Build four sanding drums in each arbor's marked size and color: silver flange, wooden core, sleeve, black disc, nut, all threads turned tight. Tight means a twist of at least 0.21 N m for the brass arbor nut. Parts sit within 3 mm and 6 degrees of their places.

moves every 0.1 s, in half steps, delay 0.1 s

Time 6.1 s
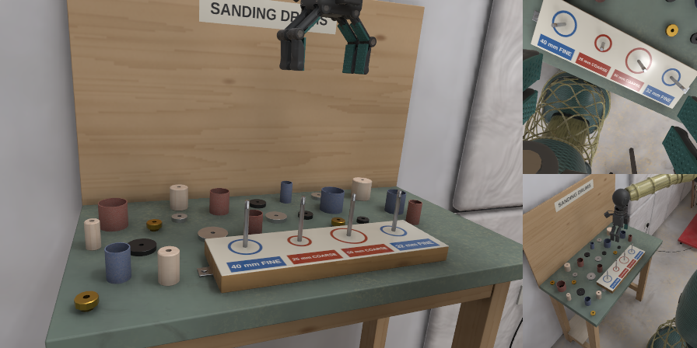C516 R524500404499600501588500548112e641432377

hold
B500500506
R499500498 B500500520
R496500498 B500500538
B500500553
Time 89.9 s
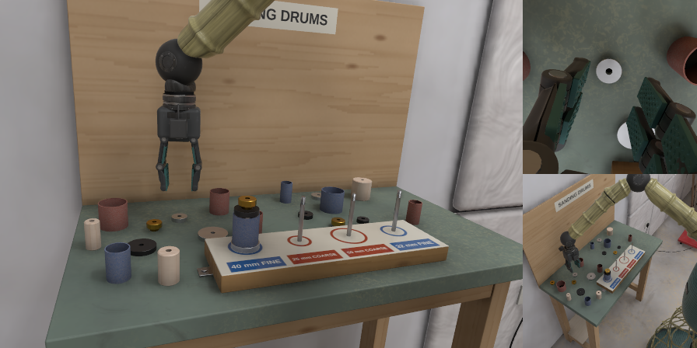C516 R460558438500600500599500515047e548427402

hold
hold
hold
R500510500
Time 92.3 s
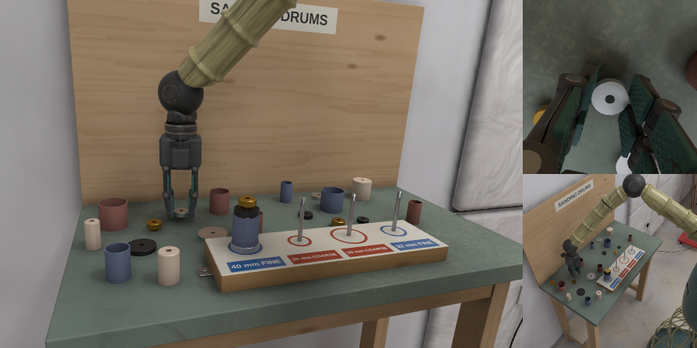C516 R463568436499600500599501517030e547430404

R584444459500494500500e568424488
R590452454499492498500e572430487
R592456453499492498500e573432484
R592456453499492498500e573436481
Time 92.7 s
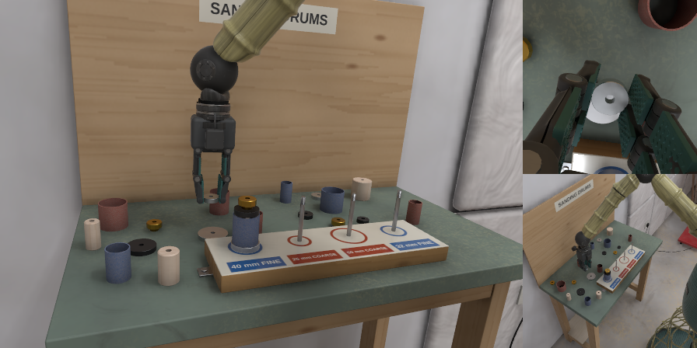C516 R482557427499600501598501522030e562414400

R591454451499492498500e576438479
R593456452499492498500e578442475
R593456454499490498500e579446472
R590458454499490498500e580450471
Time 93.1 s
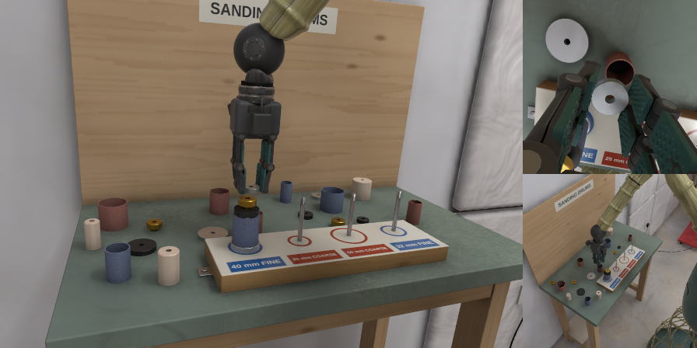C516 R502548417498600501596502528030e579400394

R583462457499492498500e574458473
R572472462500494497500e562466477
R547490476e535482487
R525506487499498498500e510496497
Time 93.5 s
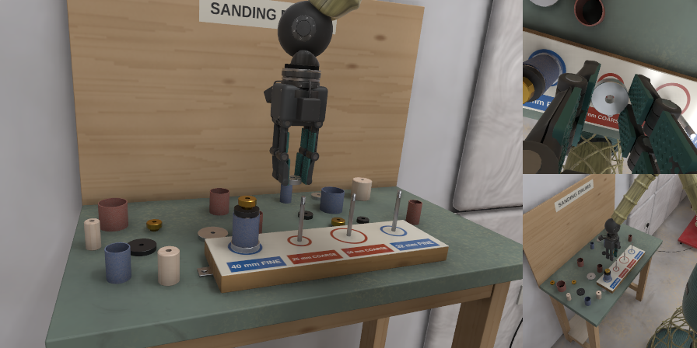C516 R516542409499600501595501532030e591394390

hold
R502504499
hold
hold
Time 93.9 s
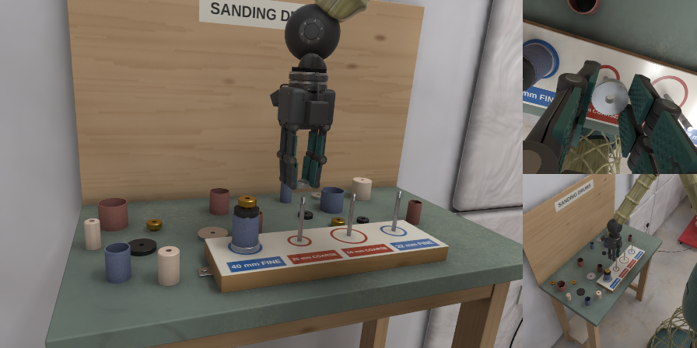C516 R518543408499600500594501533030e592393390

R503502488
R507506475
R507510475
R503512480
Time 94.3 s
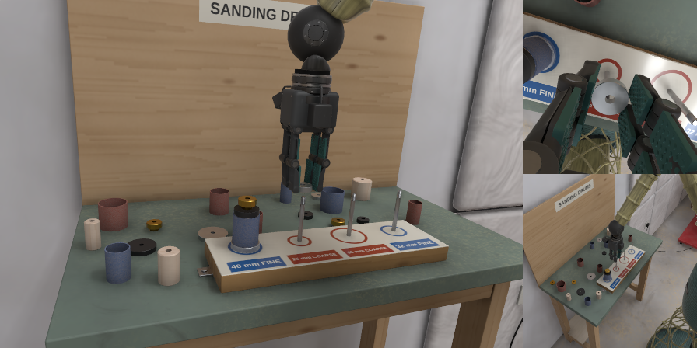C516 R519545405499600501594501533030e591392388

R501514492
R500518497
R500528500
R500540500e469520515
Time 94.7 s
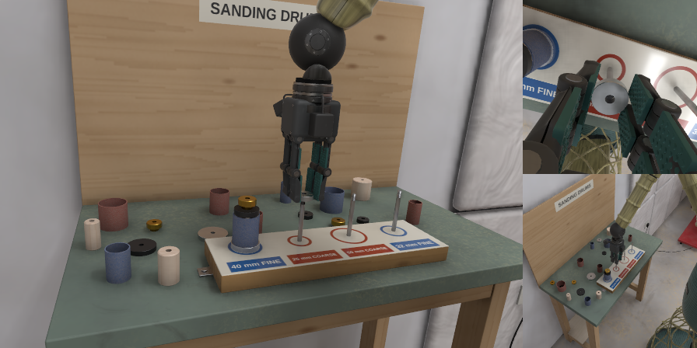C516 R519549404499600500594501533030e587393389

R500554500e456526517
R500566500e446530517
R500562500e446530515
R500550500e453526510
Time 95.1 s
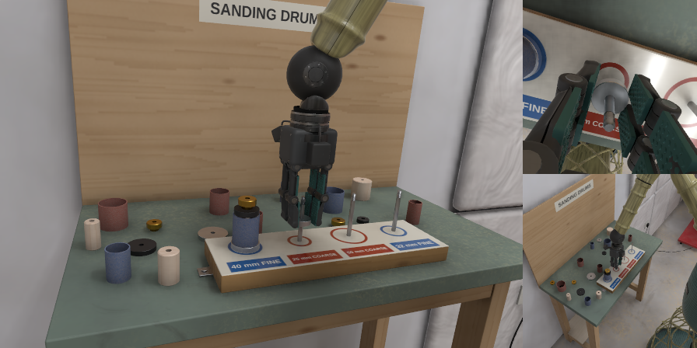C516 R519562404499600500594501533030e576399393

R500532500e466518505
R500520500e480510503
Re491506501
hold
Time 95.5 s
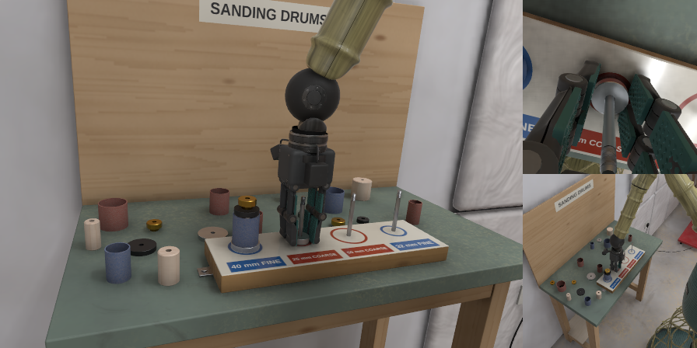C516 R519567404499600500594501533030e572402394

hold
R500500500500500500514
hold
hold
hold
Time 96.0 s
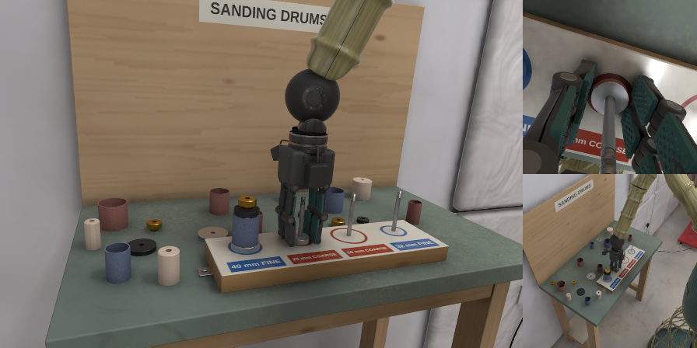C516 R519567404499600500594501533044e572402394

hold
hold
R500484497
R500462497
R500432500
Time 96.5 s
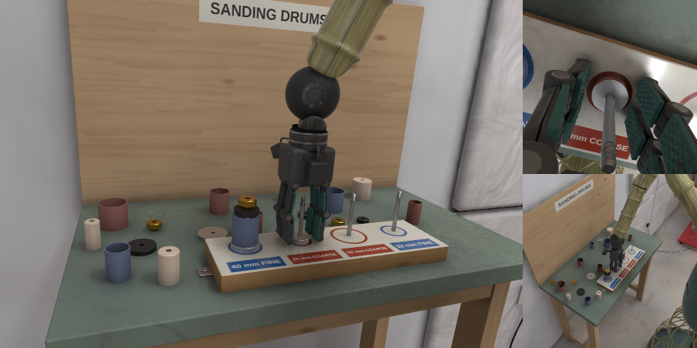C516 R519564404499600500594501533044e575400392

R497412500500500500495e575460480
R484402499e573462478
R467408499e553472478
R436438500e501490487
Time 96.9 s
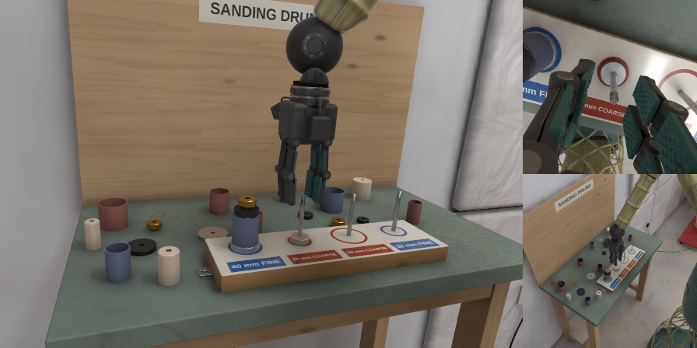C516 R517546404499600501594501533039e586393389

R407472498e454508499
R393500499e425522505
R392512497e416530507
R394514498e416532507
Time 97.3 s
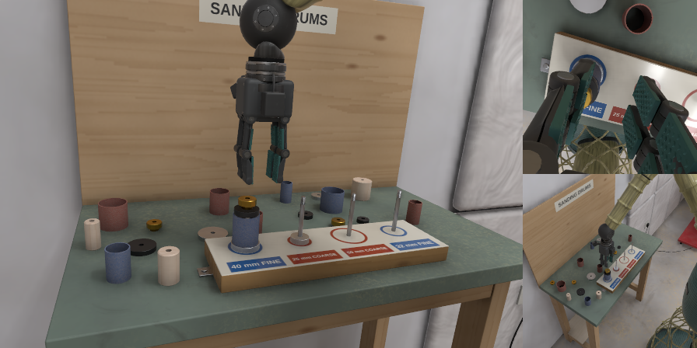C516 R498541403500600500594500533039e580394387

R394514498e418536506
R392516497e420538502
R392516497e421540501
R393514499e423542499
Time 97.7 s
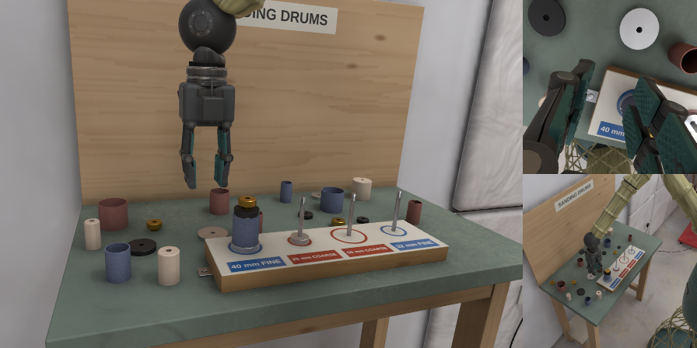C516 R472544403500600500594500533039e557404388

R394514498e423544497
R392516497501500502500e424548494
R394516498e425550493
R394518498e427554492
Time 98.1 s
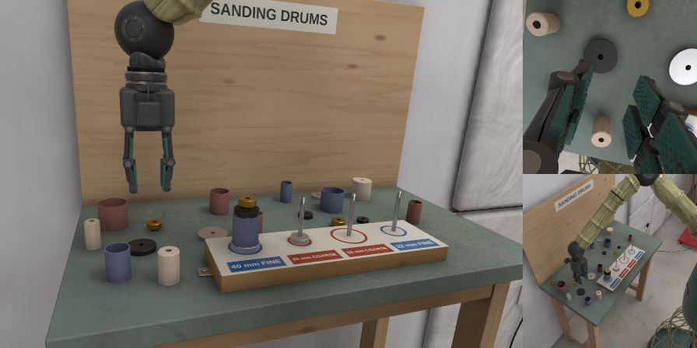C516 R449547402500600500594500533039e541414387

R400524499e429558490
R417536499e437558492
R440544499e449552495
R468540501e467538499
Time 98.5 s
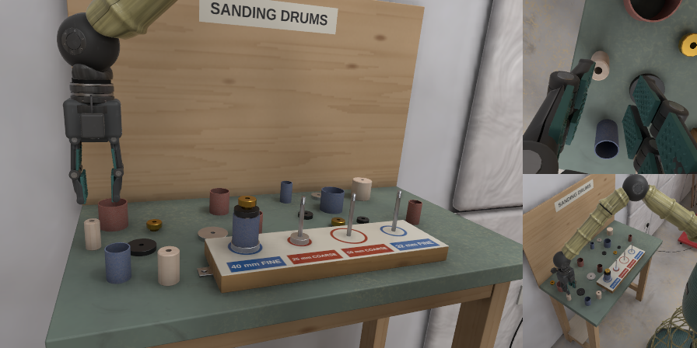C516 R430554402500600500594500533039e527427386

R491528501
R501514502
R502504499
hold
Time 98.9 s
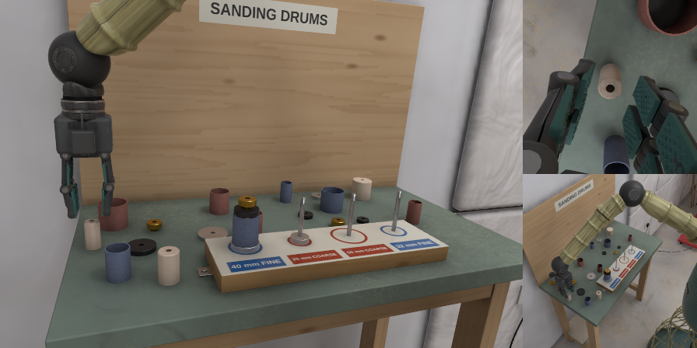C516 R429558402499600500594501533039e525429386

hold
R501512502
R501526502
R500540500
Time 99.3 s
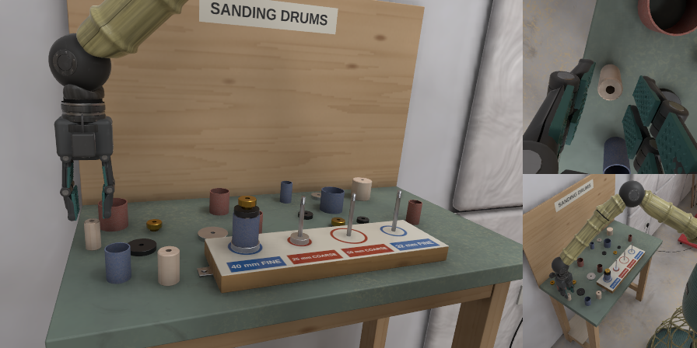C516 R429561402499600500594501533039e524431386

R500546497
R502538499
R500520500
R502510499
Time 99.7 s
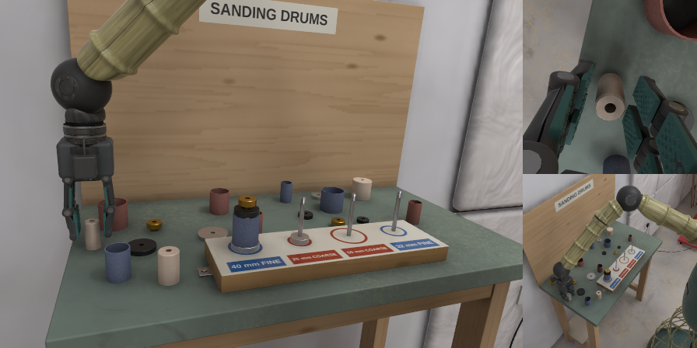C516 R429569402499600500594501533039e521435386

R502504499
hold
hold
R500498500500500500474
hold
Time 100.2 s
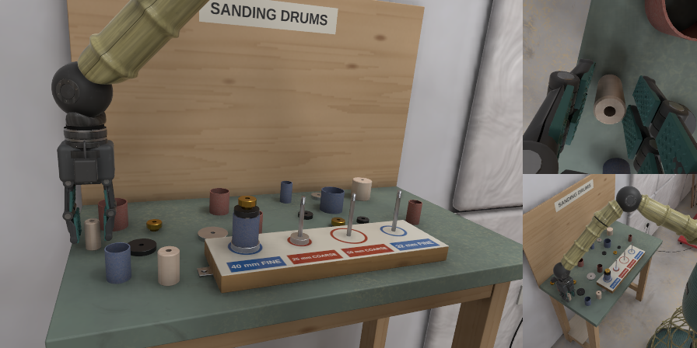C516 R429569402499600500594501533039e521435386

hold
hold
R503492500
R506476501e512486503
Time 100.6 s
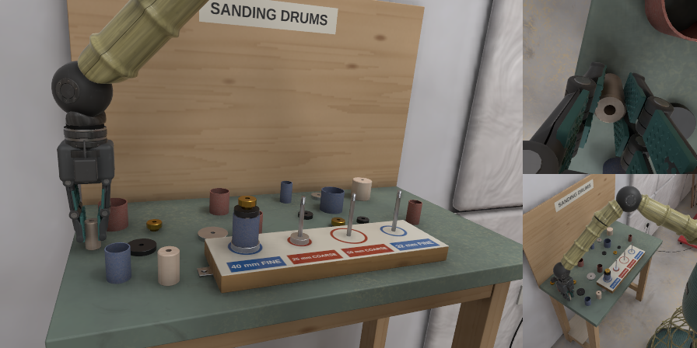C516 R429569402499600500594501533020e521435386

R526460501500500500490e529466506
R558452502e550444508
R585450505e567432510
R601458506e575432512
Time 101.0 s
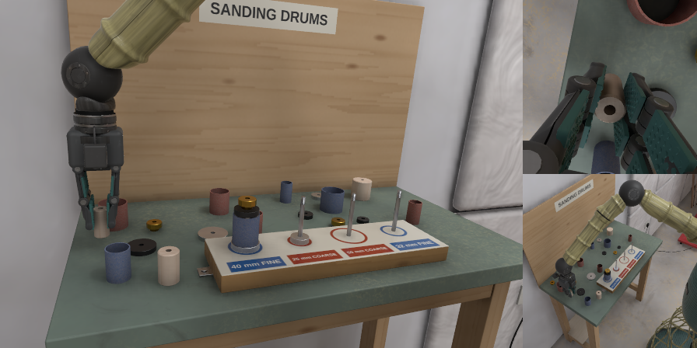C516 R438561403499600501594501533020e531424388

R605464505e577438511
R605466505e579442509
R605466505e579446507
R605466505e581448505
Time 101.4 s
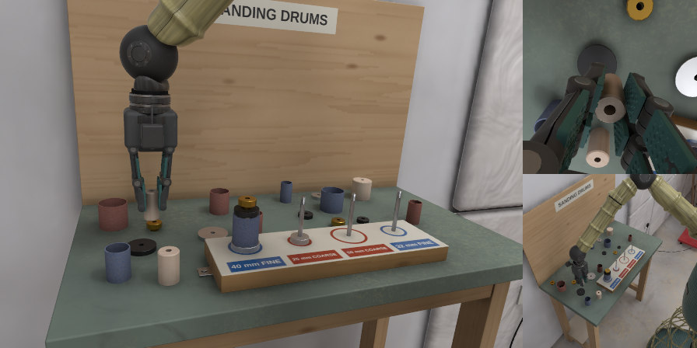C516 R460553404498600501594501533020e549410390

R605466505e584452503
R604466506e586454502
R604468506e586458499
R604466506e589460497
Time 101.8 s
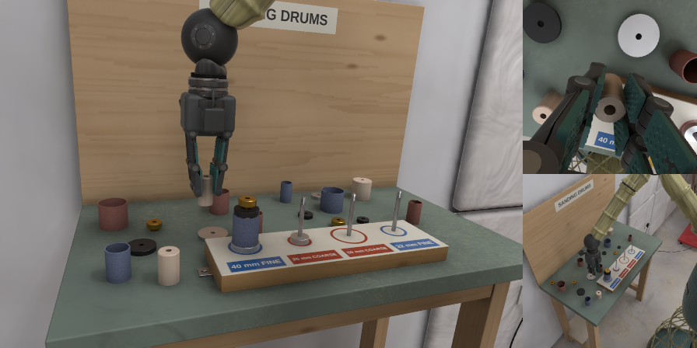C516 R483546405498600501594501533020e568400390

R605466505e592462494
R605466505e595466490
R598470505e591472488
R586476506e580478491
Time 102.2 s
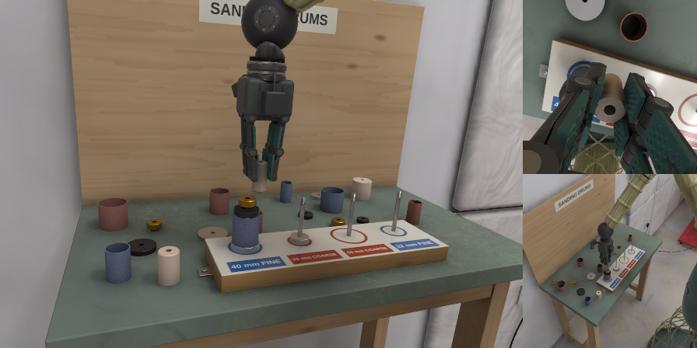C516 R506539406498600500594501533020e588392388

R565488504e557486493
R537504503
R516510501
R504506502
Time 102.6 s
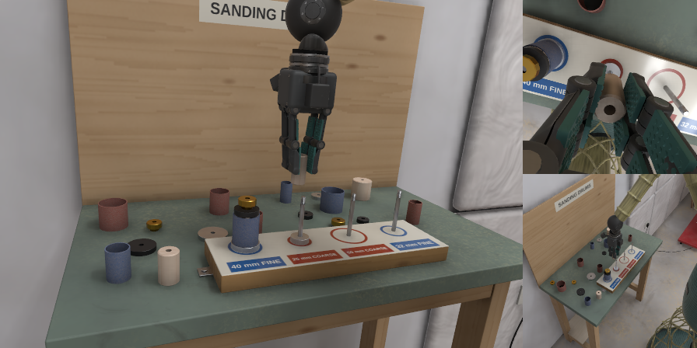C516 R518537407499600500594501533020e596391387

hold
hold
hold
R502504486
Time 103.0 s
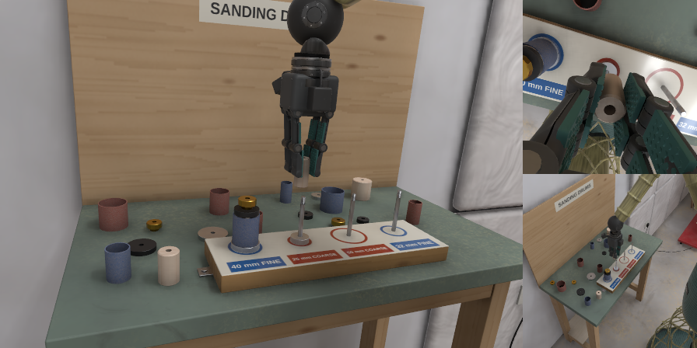C516 R518538407499600500594501533020e596391387

R507510475
R506512478
R503514488
R500518497
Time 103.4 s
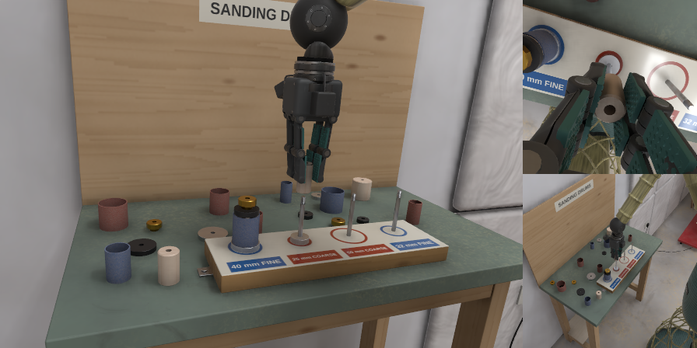C516 R519540403499600501594501533020e594390386

R500526500
R499542498e469518515
R499560498e453524520
R500566500e447526519
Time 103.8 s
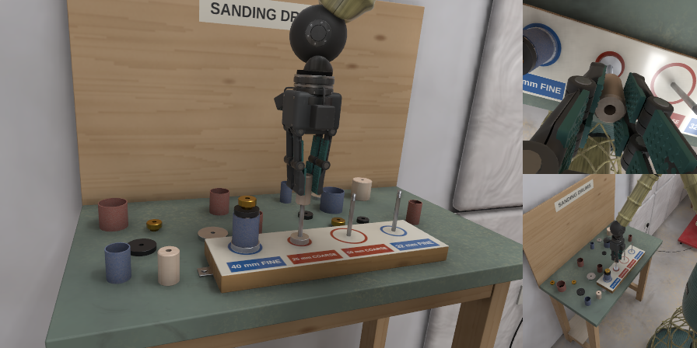C516 R519548403499600500594500533020e587394389

R500560500e450526517
R502540499
R502522499
R499508498
